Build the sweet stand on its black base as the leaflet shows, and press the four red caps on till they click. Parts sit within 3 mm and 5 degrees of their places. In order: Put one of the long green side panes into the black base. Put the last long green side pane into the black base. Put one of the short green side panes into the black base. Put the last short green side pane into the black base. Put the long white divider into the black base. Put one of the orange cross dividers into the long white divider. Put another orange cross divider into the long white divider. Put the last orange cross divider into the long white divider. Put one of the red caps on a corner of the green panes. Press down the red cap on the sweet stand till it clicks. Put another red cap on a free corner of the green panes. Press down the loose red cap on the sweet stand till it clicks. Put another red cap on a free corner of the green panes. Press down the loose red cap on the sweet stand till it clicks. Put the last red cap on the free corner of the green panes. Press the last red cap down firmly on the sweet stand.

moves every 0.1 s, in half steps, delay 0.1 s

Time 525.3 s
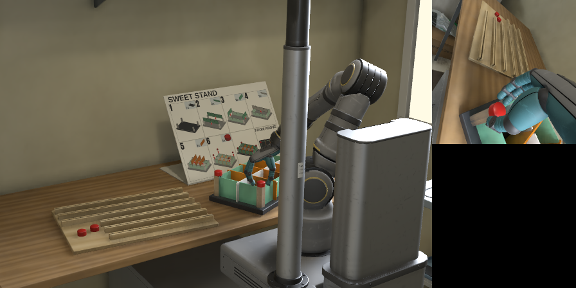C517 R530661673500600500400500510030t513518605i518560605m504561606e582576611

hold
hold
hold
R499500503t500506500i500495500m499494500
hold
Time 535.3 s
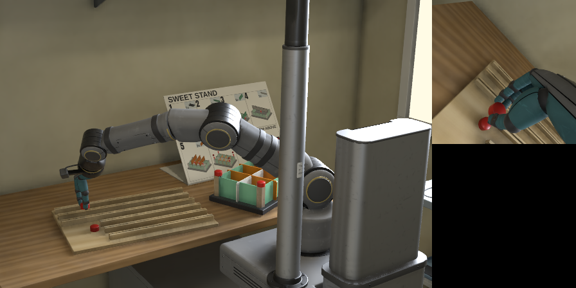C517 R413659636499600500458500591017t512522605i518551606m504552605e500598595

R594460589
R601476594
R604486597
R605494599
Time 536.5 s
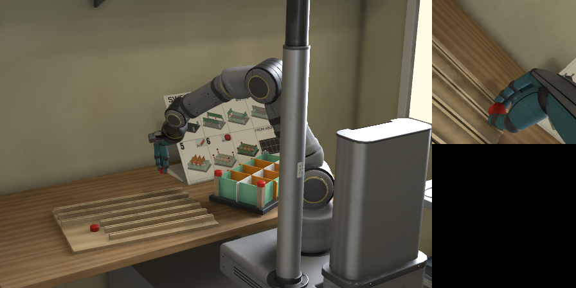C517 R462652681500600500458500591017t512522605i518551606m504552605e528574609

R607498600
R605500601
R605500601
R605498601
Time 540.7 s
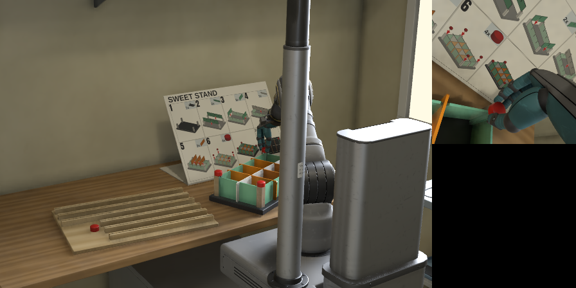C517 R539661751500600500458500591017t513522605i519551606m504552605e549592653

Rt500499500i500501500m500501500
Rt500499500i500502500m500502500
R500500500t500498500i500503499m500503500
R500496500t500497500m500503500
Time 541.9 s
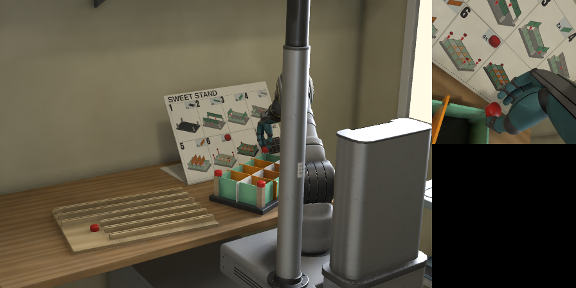C517 R539657748500600500458500591030t513518605i518561606m504560605e549589650

R503518492
R501520497
R502520499498500501500
R502516499
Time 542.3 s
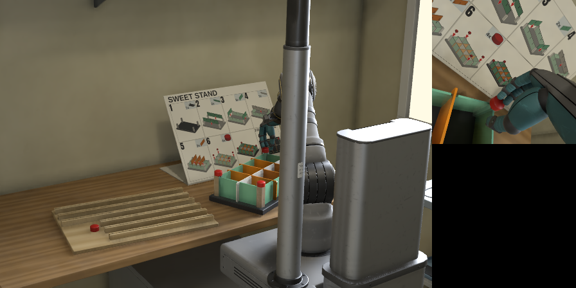C517 R541658746500600501458499591030t513518605i518561606m504561605e550587649

R502504499
R499492503
R490490517
R482494534
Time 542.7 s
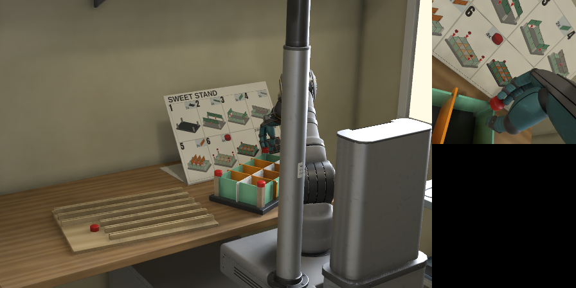C517 R541658746499600500458499591030t513518605i518561606m504561605e550587649

R483504531
R490516522
R497522508
R499526503
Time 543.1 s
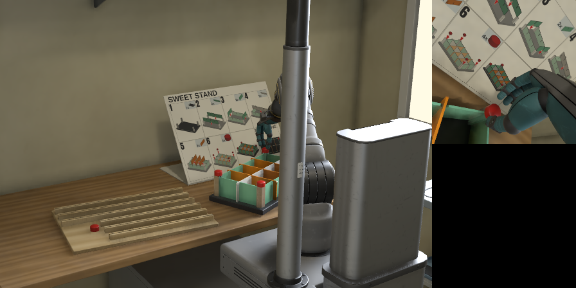C517 R539658750499600499458500591030t513518605i518560606m504561605e549591652

hold
R500510500
R500504500
hold
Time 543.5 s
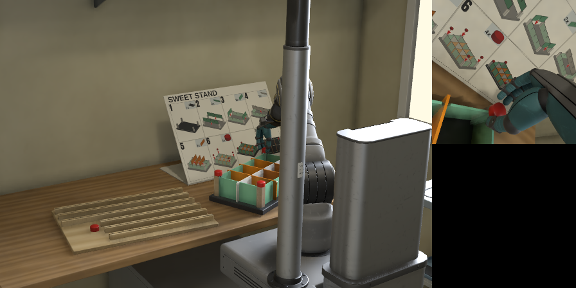C517 R538661750499600499458500591030t513518605i518560606m504561605e549592653

hold
hold
Rt500506500i500494500m500495500
R500500500502502499500
Ri500494500m500495500
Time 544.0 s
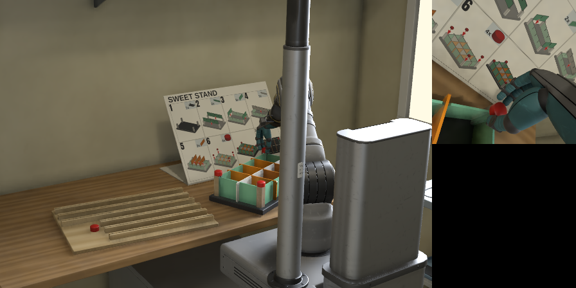C517 R538661750499600500458500591025t513520605i518558606m504558606e549592653

Rt500500499i500494500m500494500
Ri500494500m500495500
Ri500493500m500494500
Rt500503500i500498499m500499499
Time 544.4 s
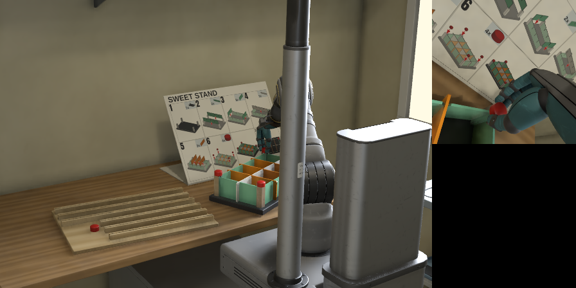C517 R538661750500600500459500591019t513520604i518551606m504553606e549591653

Rt500508499i500497498m500498499
R502498499t501512498i500495497m500497498
R502494499t501512497i499493497m500496498
Rt501512497m500495498
Ri499493498
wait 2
R501498502t500506499i500496499m500497499
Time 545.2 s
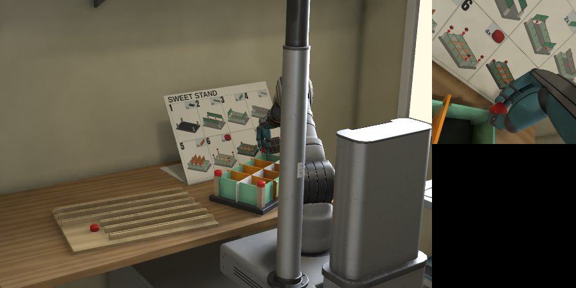C517 R538661750500600500459500591017t513522604i518550605m503553606e549591653

Rt500501500i500500499m500499500
Rt500499500i500501500m500501500
Rt500499500i500502500m500502500
R502496499t500499500i500502500m500503500
R499492498t500498500i500503500m500503500
R498476496t500492500i500511500m500509500
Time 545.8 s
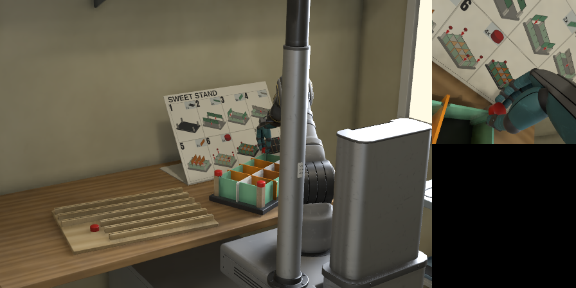C517 R538661751500600500459499591021t513519605i518553605m503555606e549591653

R490462491t500492500i500512500m500510500
R464458465t500495500
R432466437t499499500
R410476416
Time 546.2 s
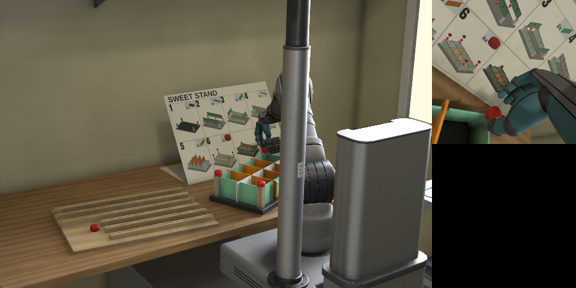C517 R537656749500600500459499591039t513512605i518564605m503564606e548589650

R399486406
R398492402
R395496401
R395498401
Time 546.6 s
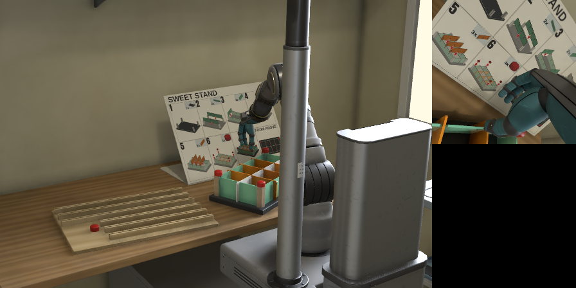C517 R521653735500600501459499591040t512513605i518565605m503566606e543580639

R395500401497498499500
R395500401
R396500403
R396500403
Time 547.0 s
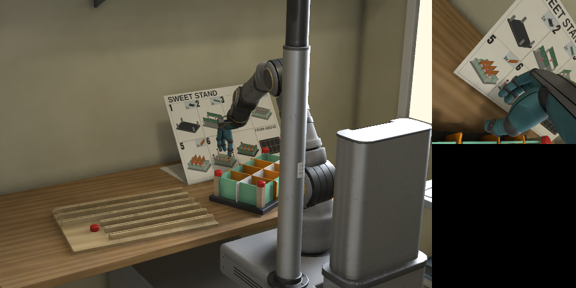C517 R504653719500600500459500591040t512513605i518565605m503566606e539575628

R396500403
R395500401
R395498401e473496451
R395498401e469500452
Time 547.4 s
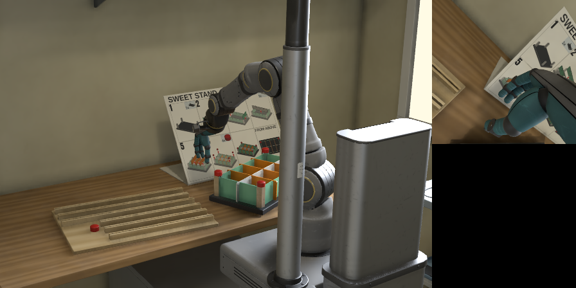C517 R486653703500600500458500591040t512513605i518565605m503566606e535574619

R395500401
R396500403
R396500403
R398498402
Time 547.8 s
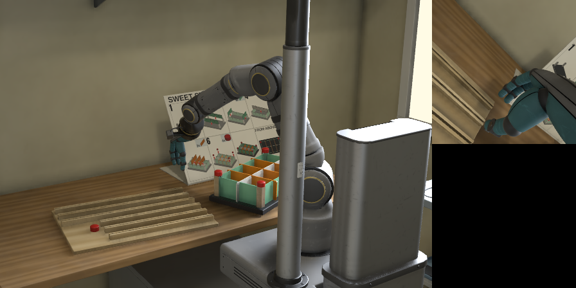C517 R469653688500600500458500591040t512513605i518565605m503566606e530574612

R395498401
R396498403
R396500403
R396502403
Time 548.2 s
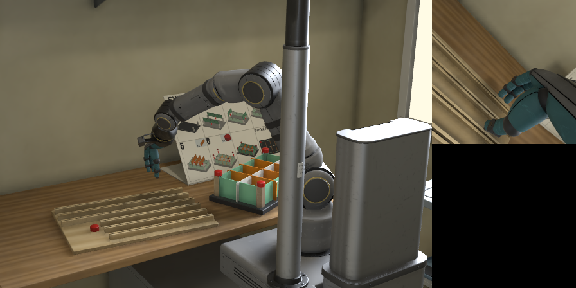C517 R452653672501600500459500591040t512513605i518565605m503566606e523577606

R398504402
R398512402
R401522405
R408538411
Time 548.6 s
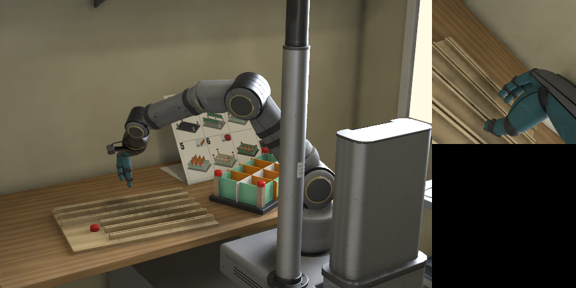C517 R434654656501600500459500591040t512513605i518565605m503566606e514582600

R417554422
R434572437
R453582455
R471580473
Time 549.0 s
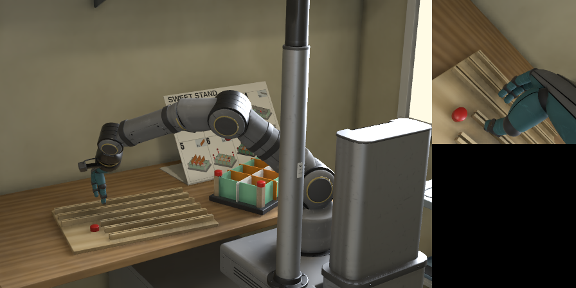C517 R420661643501600500459500591040t512513605i518565605m503566606e504592596

R486566488
R497542497
hold
hold
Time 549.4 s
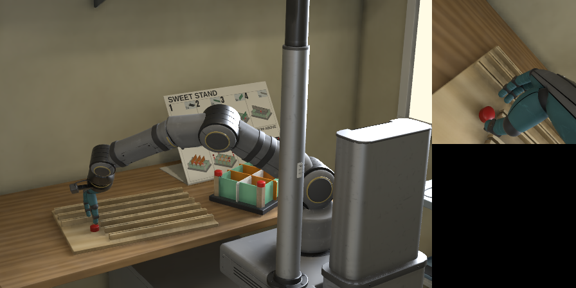C517 R416673640501600500459500591040t512513605i518565605m503566606e500599595

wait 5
R502498504
hold
hold
R503510501501498502500t500507500i500495500m500494500
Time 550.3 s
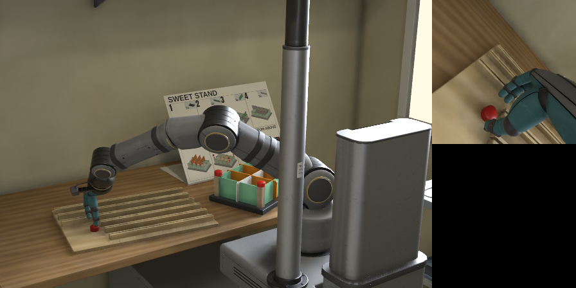C517 R416674640500600500459500591040t512513605i518565605m503566606e500599595

R503522503
R503530503t500507500i500495500m500494500
R503528503t500506499i500495500m500494499
Rt500506500i500495500m500494500
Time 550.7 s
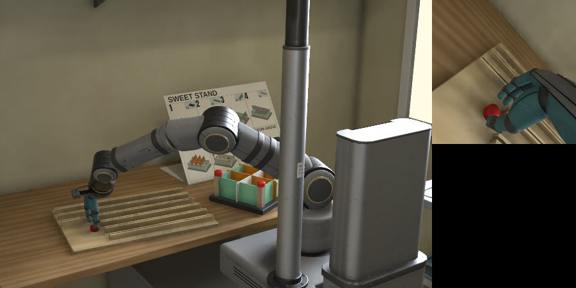C517 R416677640500600500458500591028t513519605i518561605m503560606e499600594

Ri500495500m500494500
R501502502t500504500i500495500m500495500
Rt500501499i500499499m500499499
Rt501506498i500497499m501498499
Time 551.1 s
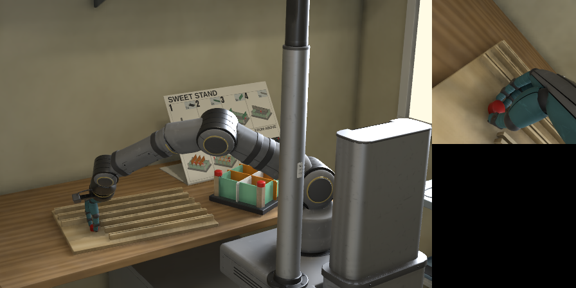C517 R416679640499600500458500591019t513523605i518555606m503554606e499601594

Rt501510497i500495499m501498499
Rt501512497i500494499m500497499
Ri499493498m500496498
hold
Rt500507498i499496499m500497499
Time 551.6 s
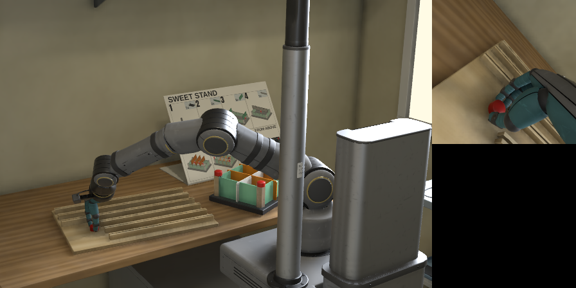C517 R416679640500600500458500591017t513524604i518555605m503554605e499601594

R503492501i500496499
R503482501
R501466502
R501450502
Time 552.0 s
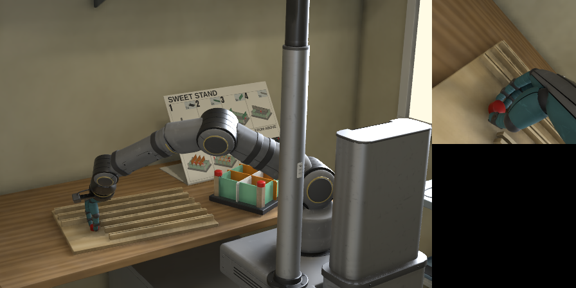C517 R416678640500600500458500591018t513524604i518555605m503554605e499600594

R501442502
R501442502
R501458502
R501476502
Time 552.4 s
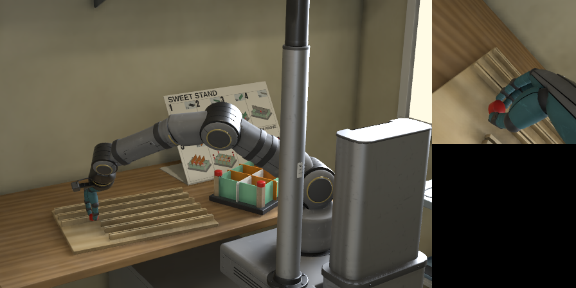C517 R416670640499600500458500591018t513524604i518555605m503554605e501597595

hold
hold
hold
R506478504
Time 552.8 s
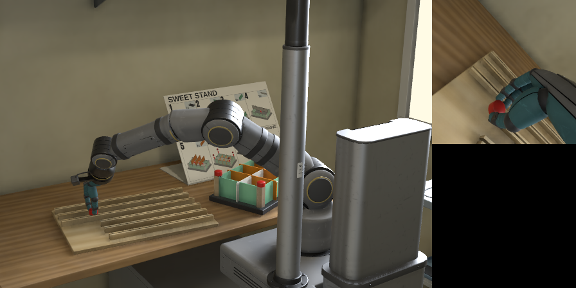C517 R416667640500600500458500591018t513524604i518555605m503554605e502596595

R515458509
R535438522
R560430535
R585438551e566434507
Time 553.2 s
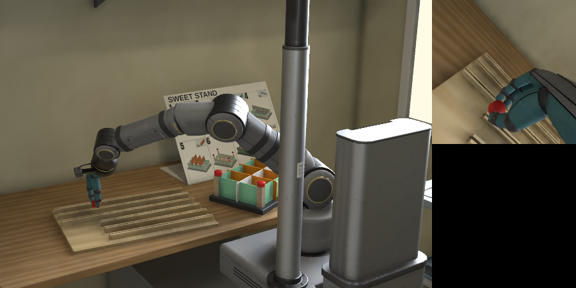C517 R419660642499600500458499591018t513524604i518555605m503554605e504593596

R604452562t501508498i500495499
R616470570t501510498i500494499m501496499
R622482574t501511497i499493498
R625492575i499493498
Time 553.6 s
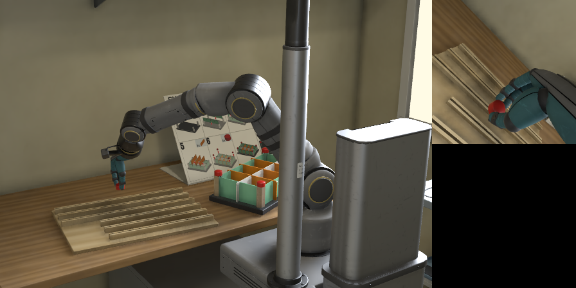C517 R436653651499600500458499591017t513524604i518555606m503554605e516582597

R626496577499502498500m500495498
R626500577
R628500576
R627500575
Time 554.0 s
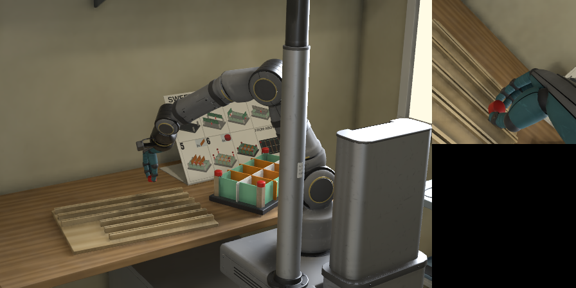C517 R456652663499600500458499591017t513524604i518555605m503554605e529574602

R627500575
R625500575
R625500575
R625500575
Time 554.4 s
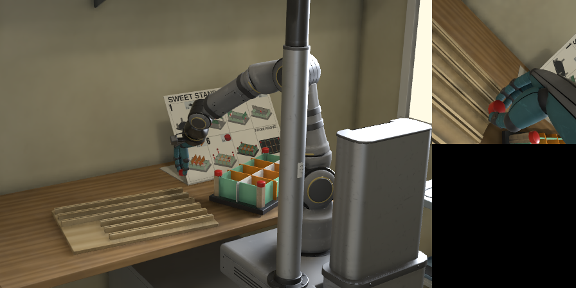C517 R477652675499600500458500591017t513524604i518555605m503554605e543570608

R625500575
R625500575e572502522
R625500575e570506522
R625500575e569510525
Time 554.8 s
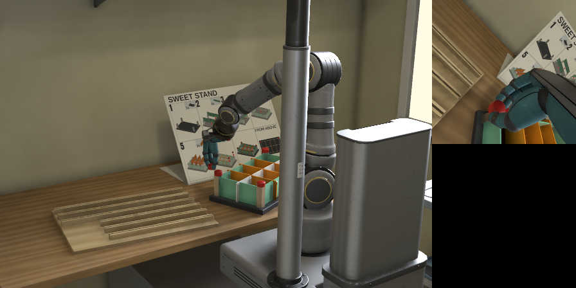C517 R498652687499600500458500591017t513524604i518555605m503554605e556569611

R626500577e570514527
R624500578e575520529
R624500578
R625502575
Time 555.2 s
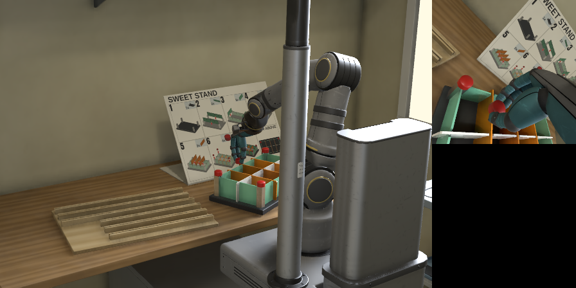C517 R518652699499600500458500591017t513524604i518555605m503554605e568571616

R625502575
R625502575
R625502575
R625504575
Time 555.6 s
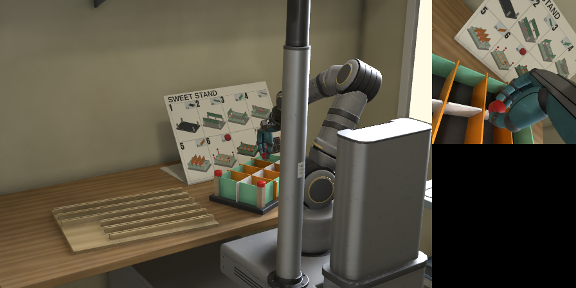C517 R539652711499600500458500591017t513524604i518555605m503554605e582577621

R625506575
R625512575
R619518571
R593528556
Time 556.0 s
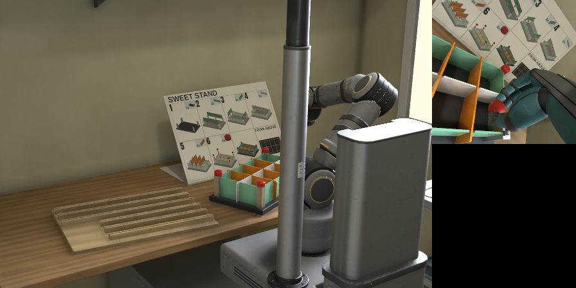C517 R559653722499600500458500591017t513524604i518555605m503554605e594587626

R563534536
R532526519
hold
Rt500507498i500495498m500497499
